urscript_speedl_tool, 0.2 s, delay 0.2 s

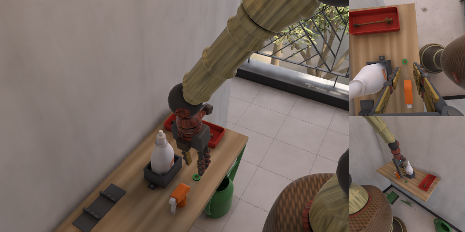R 46 755 661, 11 98 16, 82 0 -57, 39. Base. Camera 1715, -1 65 76, 100 2 0

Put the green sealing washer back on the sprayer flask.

speedl(in_tool([0.039, -0.017, 0.078, -0.01, -0.28, 0.03]), a=5)
rq_move(180)
set_base([0.000, 0.000, 0.00])
